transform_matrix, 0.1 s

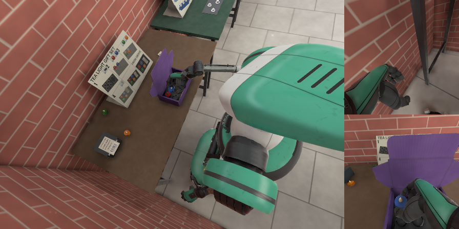R 458 -184 940, 20 58 -79, 96 -30 2, 19, tips 15 24 124, 15 71 125, 6 45 62, -10 42 56, -22 42 51. L 165 334 538, 21 -14 -97, -51 -86 1, 46, tips 15 -16 125, 21 -77 125, 4 -77 125, -12 -78 122, -27 -79 109. Base. Camera 133 234 1784, 27 -29 -92, -90 -40 -14
right matrix: 0.223 0.955 0.195 0.458 0.756 -0.296 0.584 -0.184 0.615 0.017 -0.788 0.940; gripper: 0.019; thumb: 0.015 0.024 0.124; index: 0.015 0.071 0.125; middle: 0.006 0.045 0.062; ring: -0.010 0.042 0.056; little: -0.022 0.042 0.051
left matrix: 0.836 -0.507 0.210 0.165 -0.488 -0.862 -0.139 0.334 0.252 0.014 -0.968 0.538; gripper: 0.046; thumb: 0.015 -0.016 0.125; index: 0.021 -0.077 0.125; middle: 0.004 -0.077 0.125; ring: -0.012 -0.078 0.122; little: -0.027 -0.079 0.109
base: 0.000 0.000 0.000

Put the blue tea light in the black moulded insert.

right matrix: 0.332 0.909 0.254 0.469 0.738 -0.418 0.530 -0.234 0.588 0.012 -0.809 0.924; gripper: 0.004; thumb: 0.016 0.036 0.122; index: 0.016 0.059 0.123; ring: -0.011 0.043 0.055; little: -0.021 0.042 0.051
left index: 0.021 -0.078 0.125
